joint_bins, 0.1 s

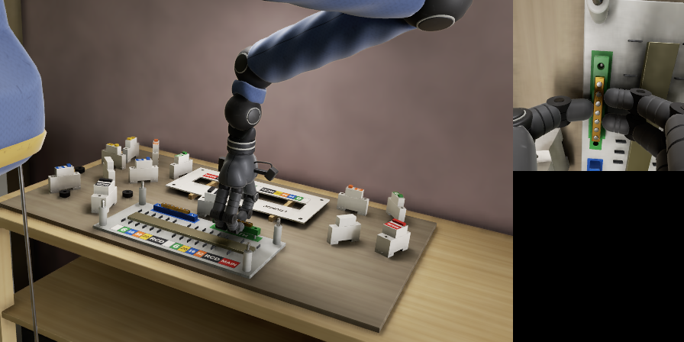R joints 86 54 -117 118 -64 -17 -25, 591 -326 36, 3 0 -100, -100 9 -3, 9, tips 0 -17 158, 15 15 159, -15 15 159. Torso joints 867. Base. Camera -533 -772 598, 89 32 -33, 37 -93 8

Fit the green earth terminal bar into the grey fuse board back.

127 128 128 127 129 128 127 0 128 128 128 128 128 128 128 128 128 128 128 128 128
